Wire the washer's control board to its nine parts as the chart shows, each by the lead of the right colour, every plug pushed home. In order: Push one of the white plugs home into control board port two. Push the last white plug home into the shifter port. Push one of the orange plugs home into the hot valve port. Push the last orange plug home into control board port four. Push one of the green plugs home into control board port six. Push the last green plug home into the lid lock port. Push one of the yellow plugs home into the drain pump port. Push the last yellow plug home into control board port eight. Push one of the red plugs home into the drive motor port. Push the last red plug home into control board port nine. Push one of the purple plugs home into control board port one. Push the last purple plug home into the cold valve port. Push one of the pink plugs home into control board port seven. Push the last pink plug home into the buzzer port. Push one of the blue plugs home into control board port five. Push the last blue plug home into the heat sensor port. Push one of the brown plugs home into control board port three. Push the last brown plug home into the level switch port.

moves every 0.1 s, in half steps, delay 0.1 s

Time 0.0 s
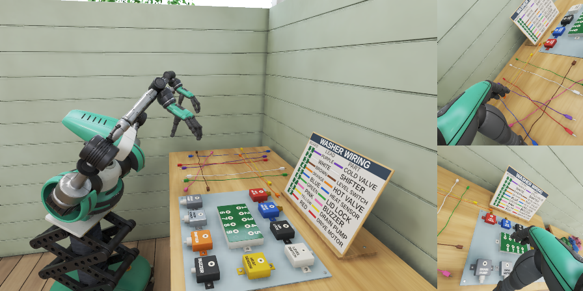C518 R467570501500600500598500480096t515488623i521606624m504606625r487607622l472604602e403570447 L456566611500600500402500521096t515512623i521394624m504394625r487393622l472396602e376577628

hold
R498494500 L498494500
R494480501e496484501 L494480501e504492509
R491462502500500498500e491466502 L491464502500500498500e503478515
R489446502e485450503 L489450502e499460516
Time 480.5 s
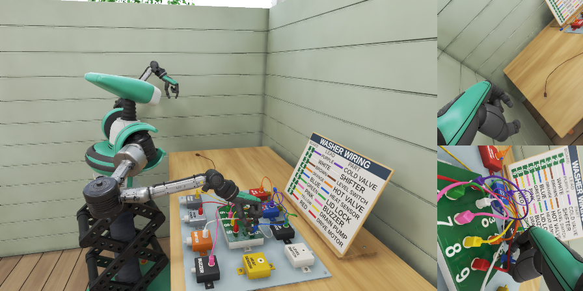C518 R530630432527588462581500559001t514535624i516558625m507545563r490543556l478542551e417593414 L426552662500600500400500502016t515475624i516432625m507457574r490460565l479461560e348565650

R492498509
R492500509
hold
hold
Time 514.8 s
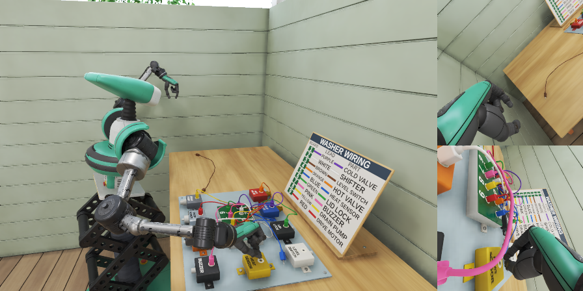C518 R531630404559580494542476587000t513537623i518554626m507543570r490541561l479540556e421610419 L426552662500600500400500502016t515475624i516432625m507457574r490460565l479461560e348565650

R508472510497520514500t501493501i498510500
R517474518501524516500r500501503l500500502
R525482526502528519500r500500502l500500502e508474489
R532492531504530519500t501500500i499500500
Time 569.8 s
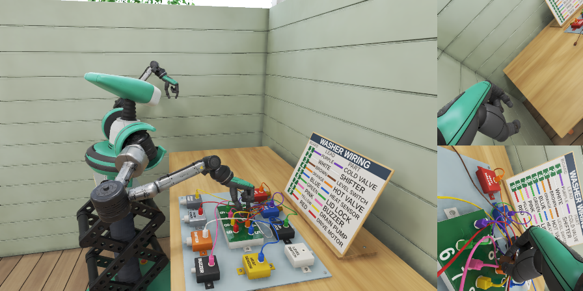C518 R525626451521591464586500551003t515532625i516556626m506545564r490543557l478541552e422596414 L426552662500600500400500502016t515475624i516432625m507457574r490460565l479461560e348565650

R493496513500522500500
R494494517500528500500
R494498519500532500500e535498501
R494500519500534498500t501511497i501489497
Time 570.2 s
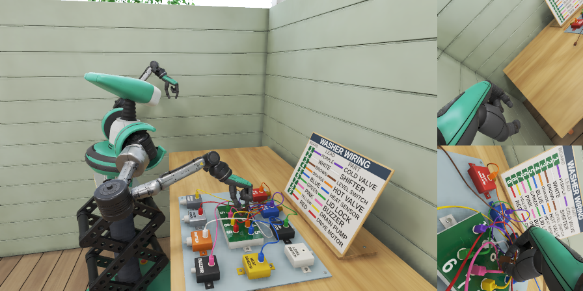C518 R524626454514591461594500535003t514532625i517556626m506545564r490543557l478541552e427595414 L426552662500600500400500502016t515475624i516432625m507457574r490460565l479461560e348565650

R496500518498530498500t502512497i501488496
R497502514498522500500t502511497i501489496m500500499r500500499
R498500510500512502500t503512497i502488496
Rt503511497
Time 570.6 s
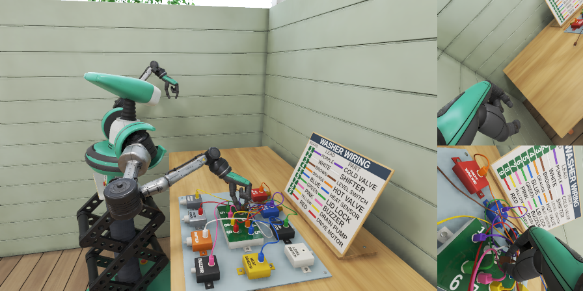C518 R523626456508591459598500519003t513533625i516556626m506545563r490543557l478541552e433593414 L426552662500600500400500502016t515475624i516432625m507457574r490460565l479461560e348565650

R498500502500500500500
hold
hold
hold
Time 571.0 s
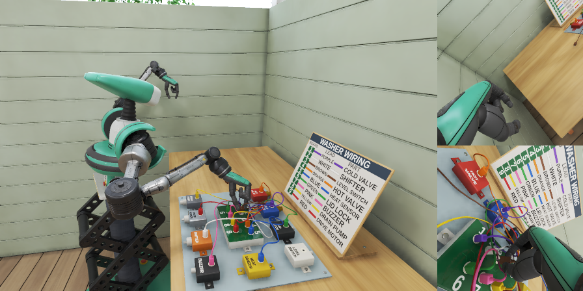C518 R522626456508591459598500519003t513533625i516556626m506545563r490543556l478541552e433593414 L426552662500600500400500502016t515475624i516432625m507457574r490460565l479461560e348565650

hold
R500494498
R502490498
R503486496500496500500
R503486496500492500500
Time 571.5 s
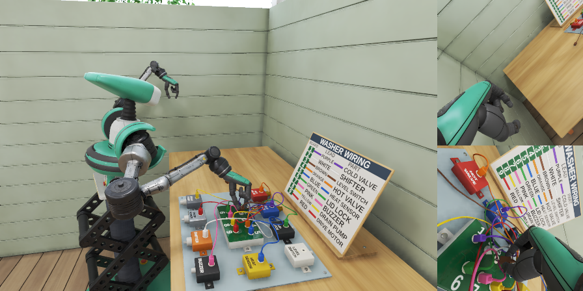C518 R523625456508591459598500519003t514533625i516556626m506545563r490543556l478541552e433593414 L426552662500600500400500502016t515475624i516432625m507457574r490460565l479461560e348565650

R504486493500486500500
R506486493500484500500
hold
R502496498500496500500
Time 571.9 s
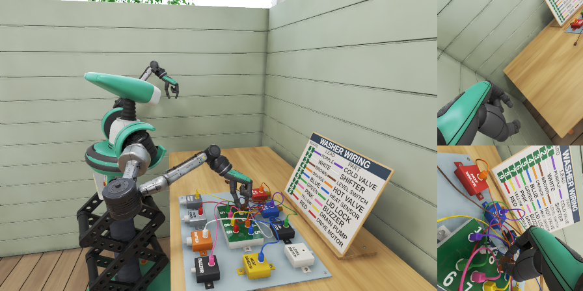C518 R524622455512591460596500528003t514532625i516556626m506545563r490543556l478541552e431594414 L426552662500600500400500502016t515475624i516432625m507457574r490460565l479461560e348565650

hold
hold
hold
R503496496500496500500
R506494493500492500500
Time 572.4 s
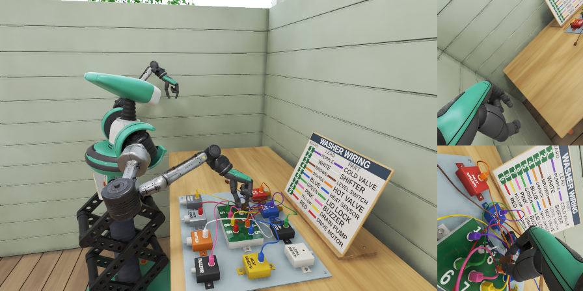C518 R524622455513591460595500530003t514532625i516556626m506545563r490543556l478541552e430594414 L426552662500600500400500502016t515475624i516432625m507457574r490460565l479461560e348565650

R513496488500486500500e492508500
R515500487500482500500e493510503
R515508487500482500500
R511514488500486498500t502513496i502487495
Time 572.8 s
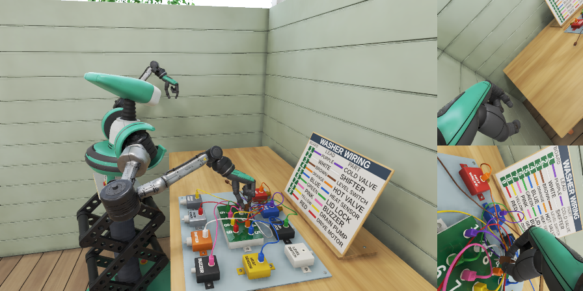C518 R527622453517591461592500540003t514532625i516556626m506545563r490543556l478541552e429595414 L426552662500600500400500502016t515475624i516432625m507457574r490460565l479461560e348565650

R506520493500490498500t502515496i502485495l500501499
R500520498500492500500t502512497i502489496
R498520500
R498518498
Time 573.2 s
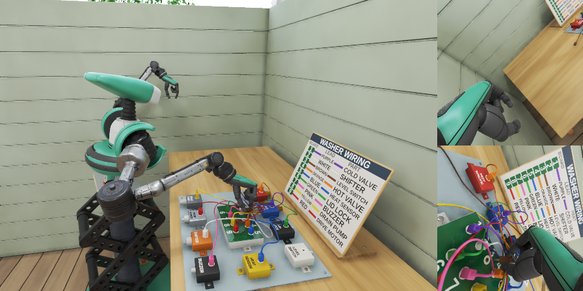C518 R528626452519591462589500545003t514532625i516556626m506545563r490543556l478542551e427595414 L426552662500600500400500502016t515475624i516432625m507457574r490460565l479461560e348565650

R498510500l500500501
R498504500
hold
hold
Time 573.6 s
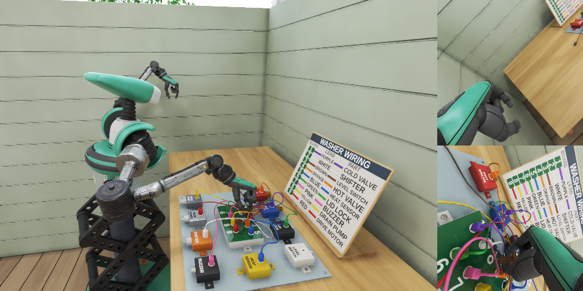C518 R527627452519591462589500545003t514532625i516556626m506545563r490543556l478542552e426595414 L426552662500600500400500502016t515475624i516432625m507457574r490460565l479461560e348565650

R493504496506506489500
R487506495510512480500e451526508
R488506498509510484500i502488496e460526508
R496506499504504493500i502489497
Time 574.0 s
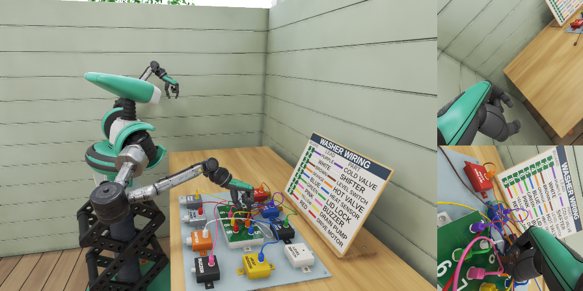C518 R526628451526590466591489540003t514532625i516556626m506545563r490543556l478542552e420599415 L426552662500600500400500502016t515475624i516432625m507457574r490460565l479461560e348565650

R504508499m500500501
R507508495
R507508495
R505508495
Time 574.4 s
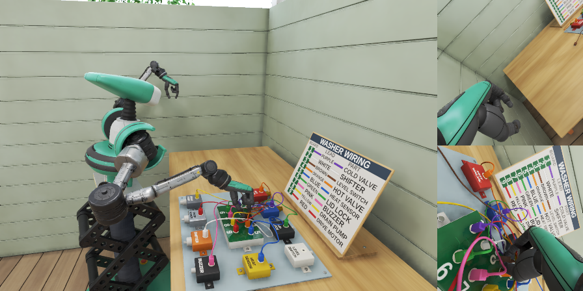C518 R527629451526590466591489540003t514532625i517556627m506545564r490543556l478542552e420599415 L426552662500600500400500502016t515475624i516432625m507457574r490460565l479461560e348565650

R503510496t502514496i501486495m500500499
R500508498t502516495i501485494l501500499
R498506502t503517495i502483494
R497502505t503519494i503482493
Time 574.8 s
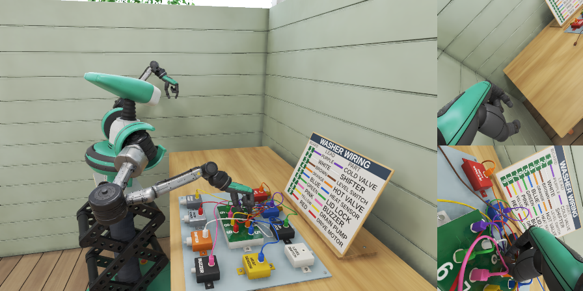C518 R527630451526590466591489540003t512533625i516556626m506545563r490543556l478542551e420599415 L426552662500600500400500502016t515475624i516432625m507457574r490460565l479461560e348565650

R496500507t504520493i504480492
R494500507t505521493i504479491
R494500507t505521493
R494500509
